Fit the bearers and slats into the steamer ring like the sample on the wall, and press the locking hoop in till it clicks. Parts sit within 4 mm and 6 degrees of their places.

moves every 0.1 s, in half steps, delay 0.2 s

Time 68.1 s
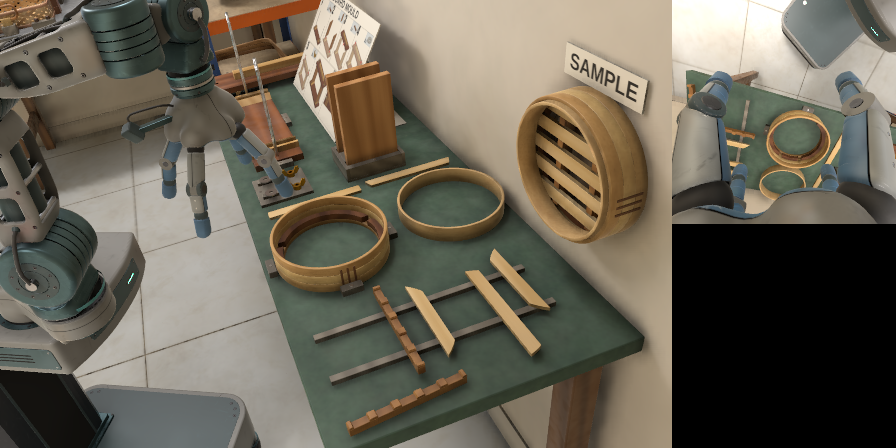C536 R439619437500600500520500598161t500407658i593500658m500593658r407500658e376563421

hold
B505500502
B517500505
B532500510
B544501515
B552501518
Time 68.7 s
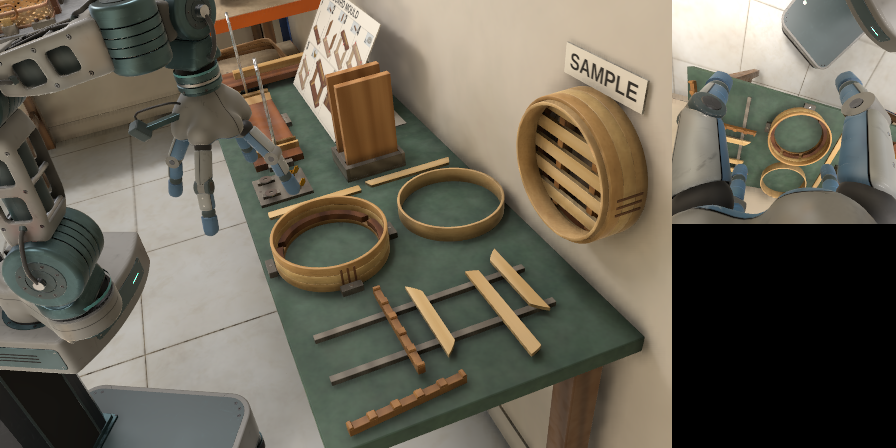C536 R444619437500600500519500598161t500407658i593500658m500593658r407500658e379563420

B554501517
B550501516
B542501514
B529500508
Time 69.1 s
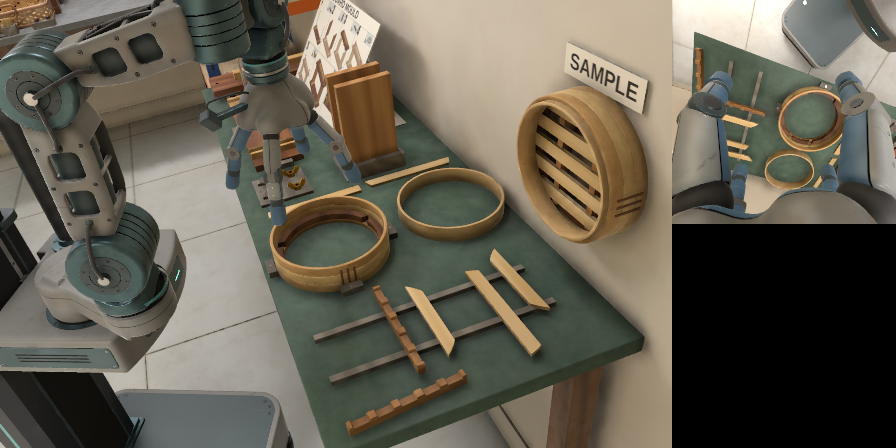C536 R467619439500600500513500599161t500407658i593500658m500593658r407500658e402563419

B513500502
hold
hold
hold
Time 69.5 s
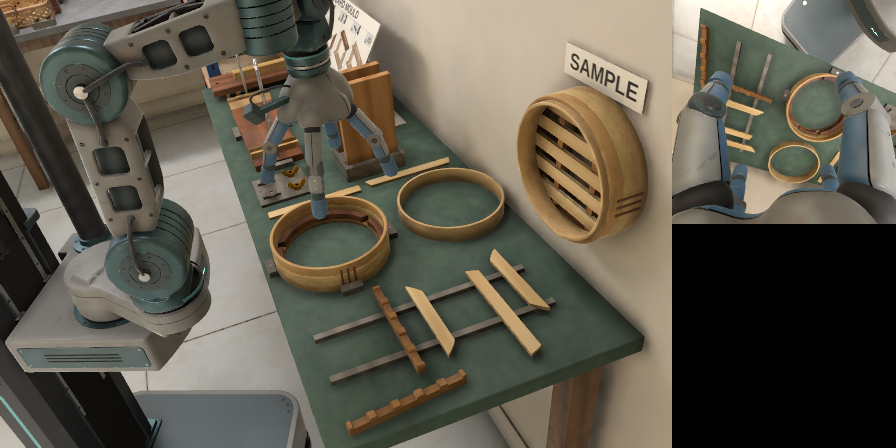C536 R477619441500600500511500599161t500407658i593500658m500593658r407500658e416563419

hold
hold
hold
R508508484500502500500t500504500i496500500m500496500r504500500e529508466
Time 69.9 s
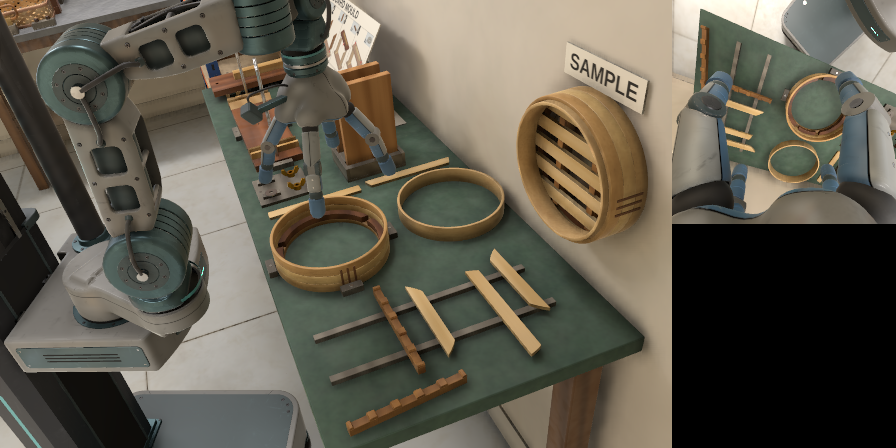C536 R477619441500600500511500599161t500407658i593500658m500593658r407500658e415563419

R511516466500504500500t500512500i488500500m500488500r512500500
R515530444502506500500
R521538436502508500500t500511500i489500500m500489500r511500500e523536446
R527544424500510500500t500511499i490500499m500490499r510500499e513542450
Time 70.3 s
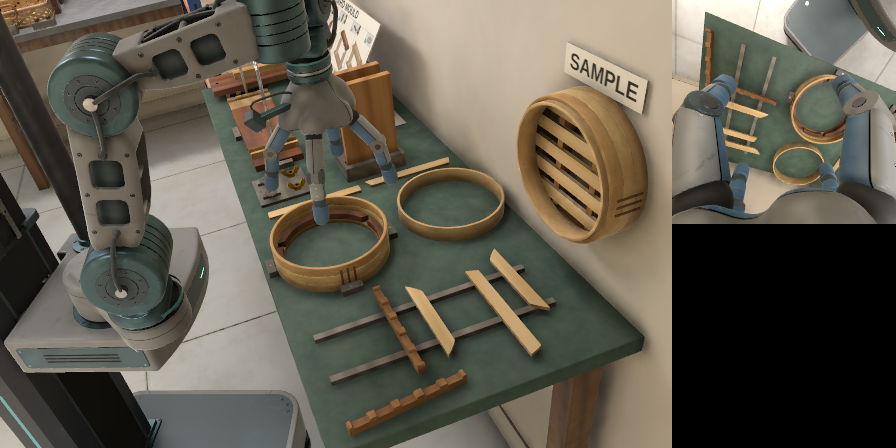C536 R479621436500600500513500599152t500415658i586500658m500586658r414500658e420564414

R529546414500510500500t500511500i489500500m500489500r511500500e511546454
R529548412500510500500t500511500i489500500m500489500r511500500e513548456
R531548410500512498500t500512500i488500500m500488500r512500500
R531546410500512498500t500512500i489500500m500489500r511500500
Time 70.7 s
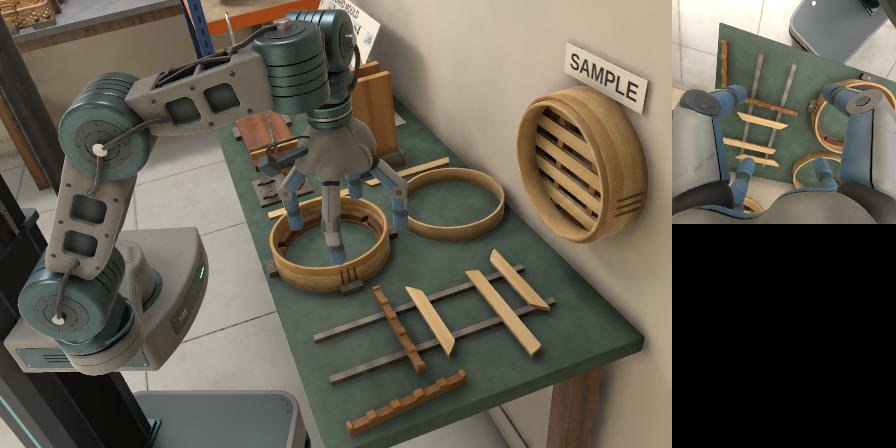C536 R484631420499600500520500598126t500428657i573500658m500573658r427500658e424573403

R531546410500512498500t500512500i489500500m500489500r511500500
R533550411500510498500t500512500i489500500m500489500r511500500
R531556414500510498500t500512500i489500500m500489500r511500500e515558458
R527564422500512500500t500512500i488500500m500488500r512500500
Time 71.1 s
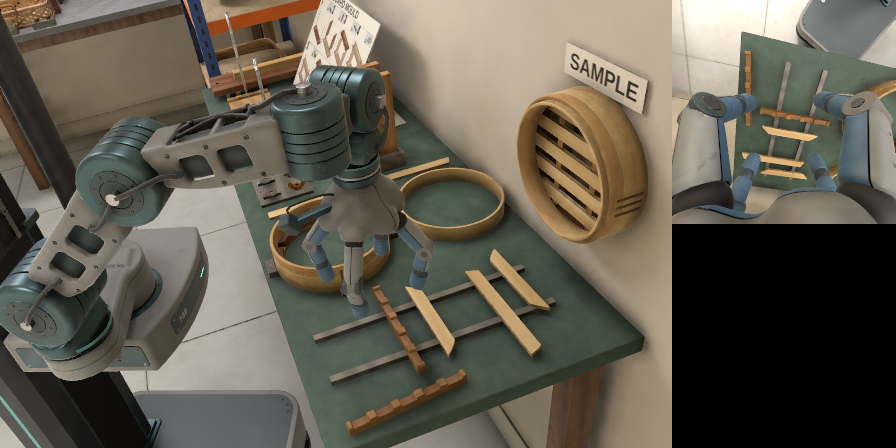C536 R491641401500600500528500596099t500443658i561500658m500561658r439500658e429583394

R523574434500512498500t500512500i488500500m500488500r512500500
R519578448498510498500t500512500i488500500m500488500r512500500
R511578464498508498500t500513500i487500500m500487500r513500500
R506568482t500512500i487500500m500487500r513500500
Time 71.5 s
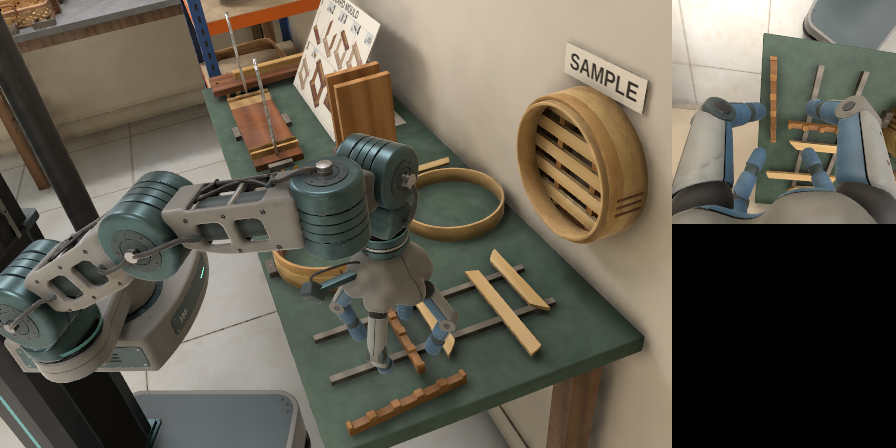C536 R496656385499600501535499594070t500458658i547500658m500547658r453500658e433596385

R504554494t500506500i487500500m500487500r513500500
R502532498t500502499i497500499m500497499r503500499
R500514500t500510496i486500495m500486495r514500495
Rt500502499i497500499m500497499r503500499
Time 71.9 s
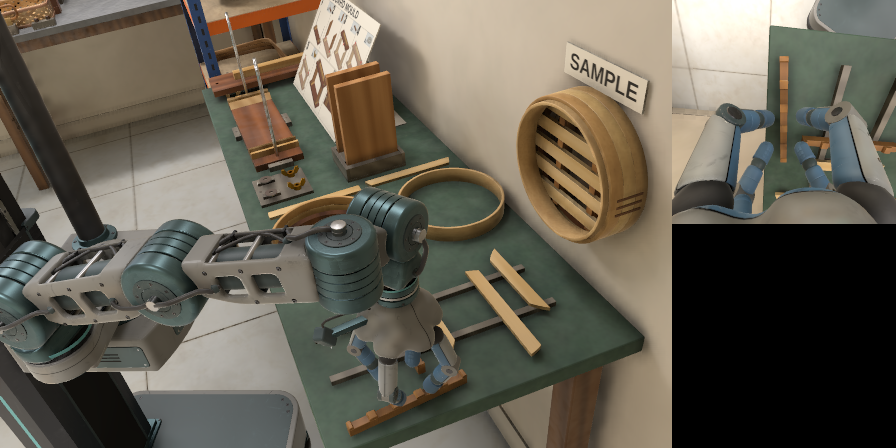C536 R497669382500600500537500593043t500470658i532500658m500532658r468500658e435611382

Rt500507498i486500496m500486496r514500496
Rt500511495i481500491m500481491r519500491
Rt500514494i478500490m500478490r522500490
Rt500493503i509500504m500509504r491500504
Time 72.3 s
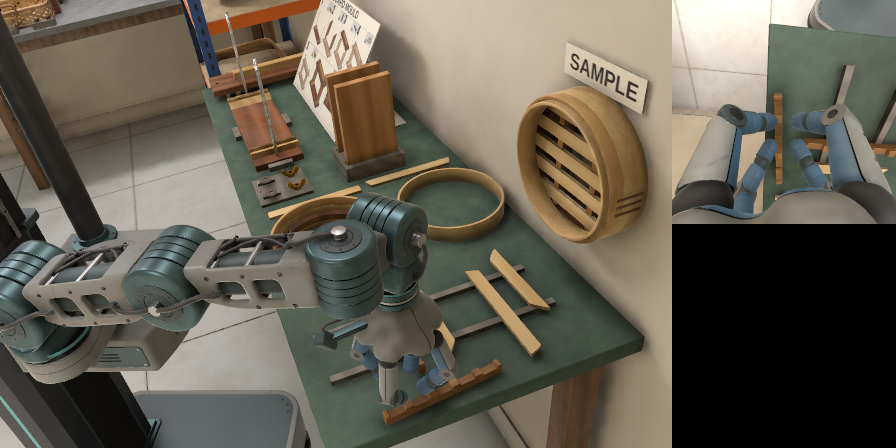C536 R497670382500600500538500593028t500476655i523500655m500523655r477500655e435613382

R512500502t500487506i517500508
R528500506m500516507
R542500511
R548500513
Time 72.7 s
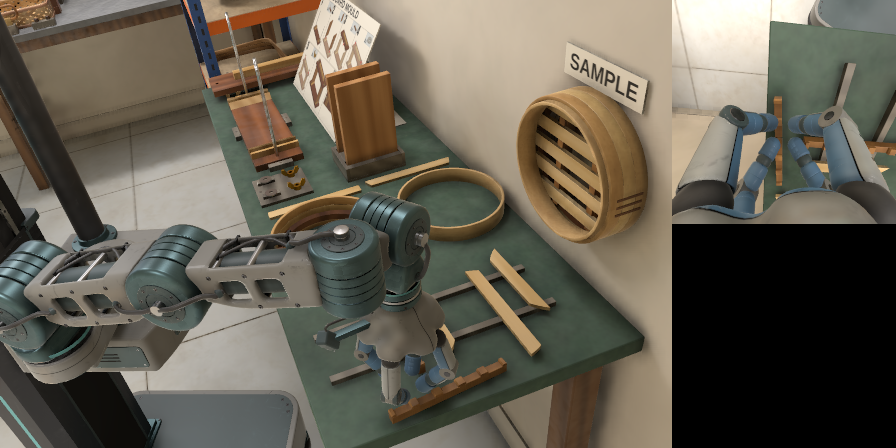C536 R499670382500600500537500593031t500474657i524500656m500524656r477500656e436613382

R544498511
R536500507
R522498504
R510500502
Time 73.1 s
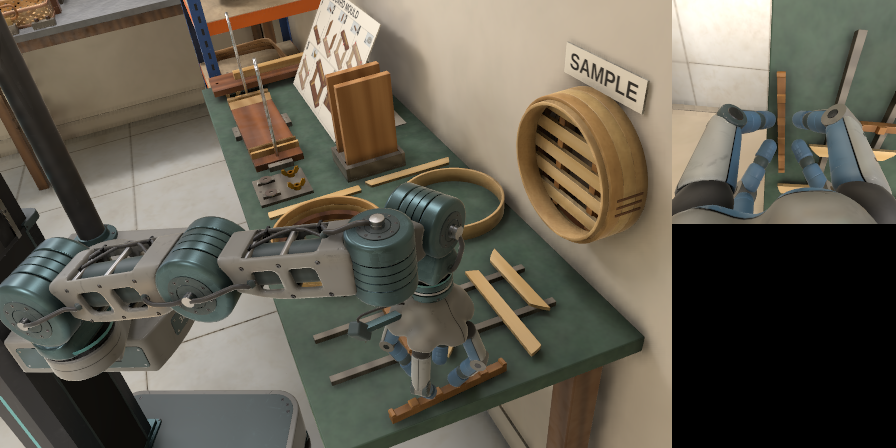C536 R508670384500600500537500593037t500472657i528500657m500528657r472500657e444613384

hold
hold
R504516502
R508534502
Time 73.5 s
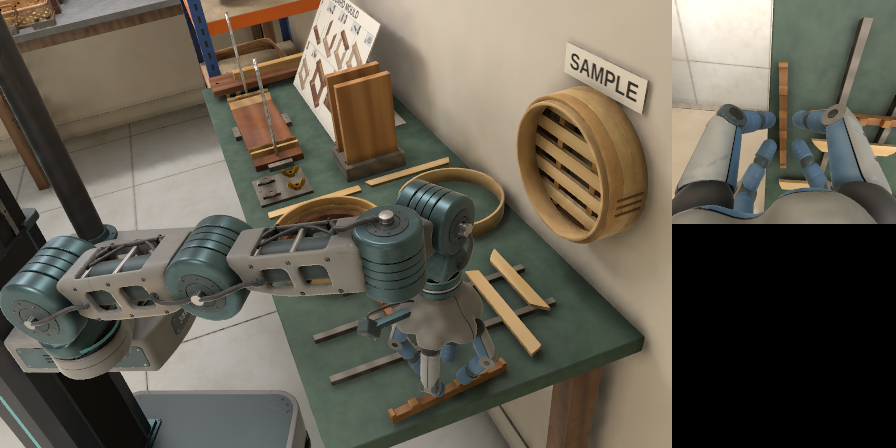C536 R510670385500600500538500593037t500472657i528500657m500528657r472500657e446613385

R506540502
R502536500
R500530500
R500522500
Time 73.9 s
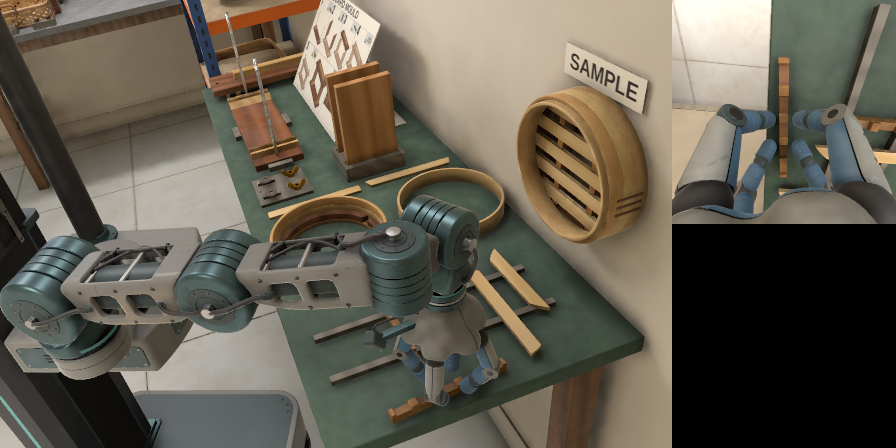C536 R511676385500600500537500593037t500472657i528500657m500528657r472500657e447619385

R500512500
hold
hold
Rt500505500i495500500m500496500r504500500
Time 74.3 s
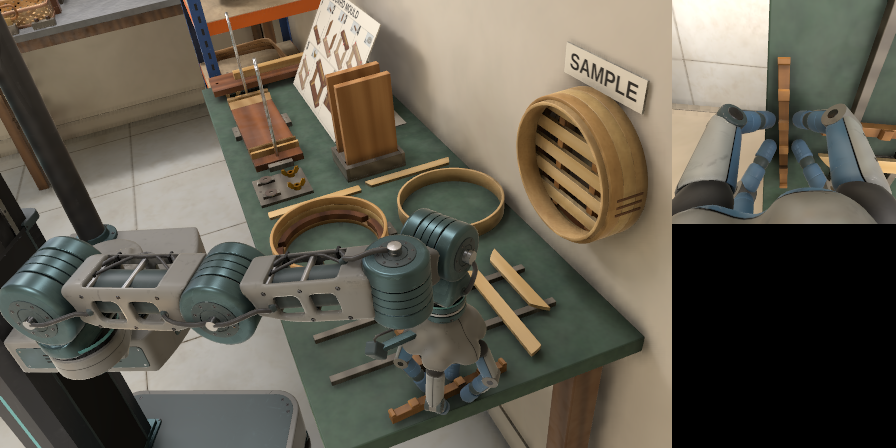C536 R511680385500600500538500593037t500472657i528500657m500528657r472500657e447624384

hold
Rt500505500m500495500r504500500
Rt500505500i495500500m500495500r504500500
Rt500505500i495500500m500495500r504500500
Rt500505500i495500500m500495500r504500500
Rt500505500i495500500m500495500r504500500
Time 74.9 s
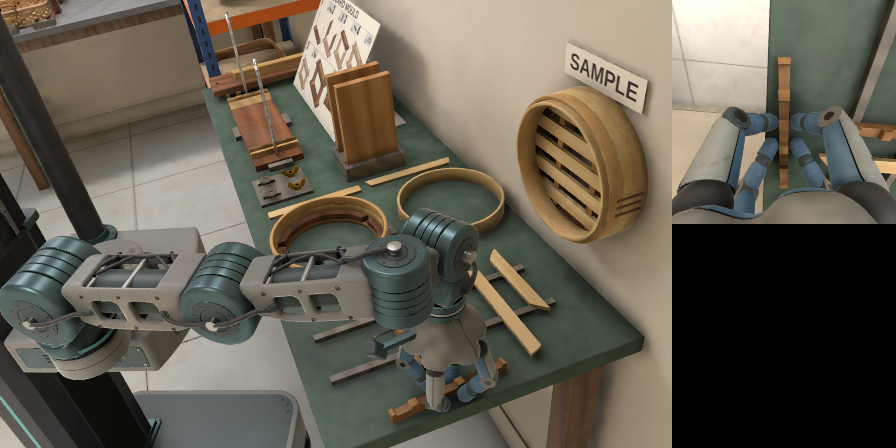C536 R511680385500600500538500593027t500478658i523500657m500523657r476500657e447624384

Rt500500499i501500500m500500499r505500500
Rt500505498i493500497m500494497r506500498
Rt500512493i482500490m500483490r516500491
Rt500519490i472500484m500473484r525500484
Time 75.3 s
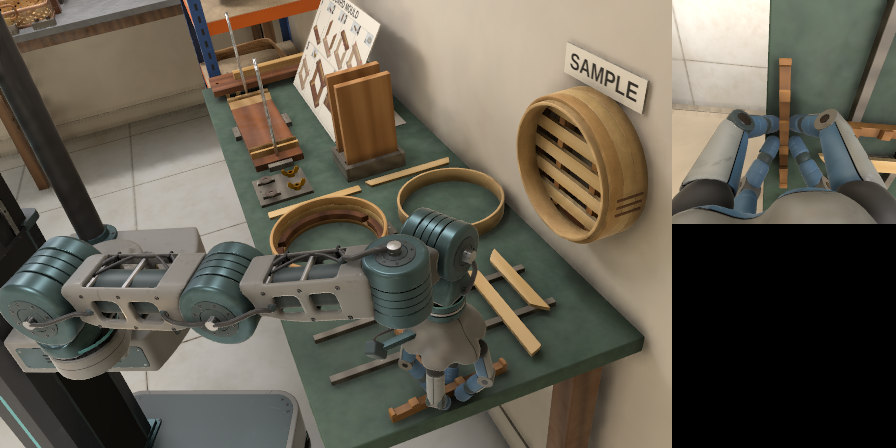C536 R511680385500600500538500593021t500480658i521500658m500520658r480500658e447624384

Rt500519489i471500482m500471483r527500483
R500498500m500472484r525500484
R500486500m500473484
R500470500
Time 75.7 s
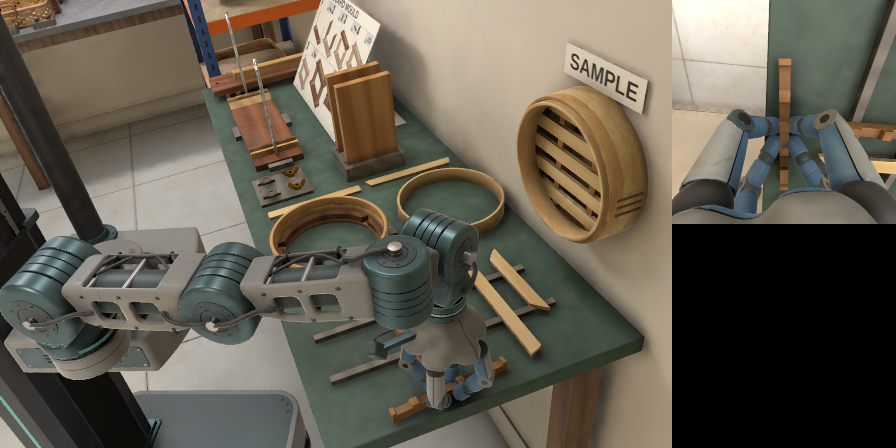C536 R511680385500600500537500593016t500483656i518500657m500518656r483500656e447624384

R500450500
R498434504
R488422524502502502500
R477422546504502502500
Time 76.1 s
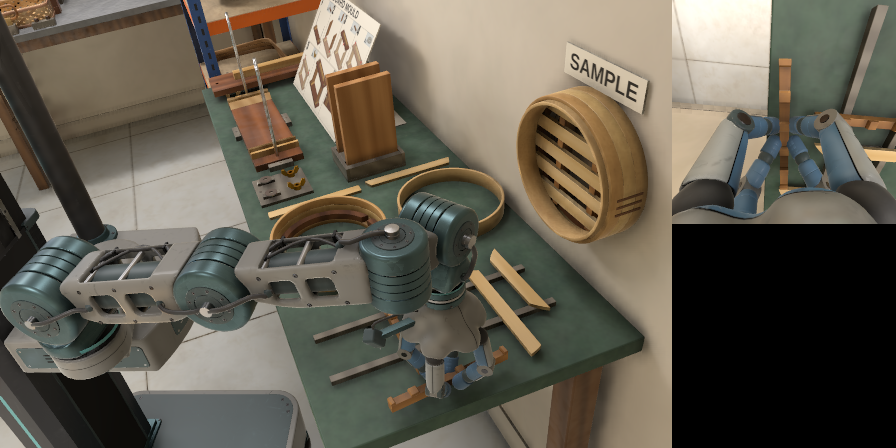C536 R511672385500600500538500593016t500483656i518500657m500518656r483500656e447618385

R465440571506502502500
R455464587508504504500
R451484597508504504500
R452494599506502504500
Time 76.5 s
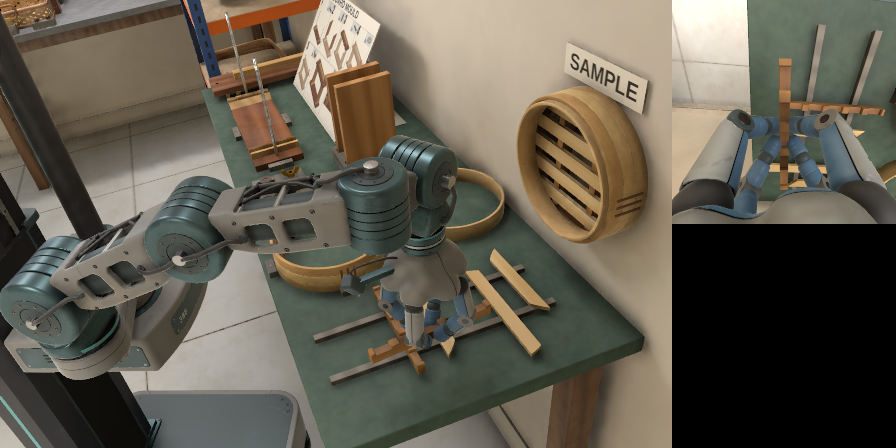C536 R506658396500600503539497592016t500483656i518500657m500518656r483500656e443602389

R452500599506502504500
R450502599508504504500
R450502599508504504500
R450502601508502504500
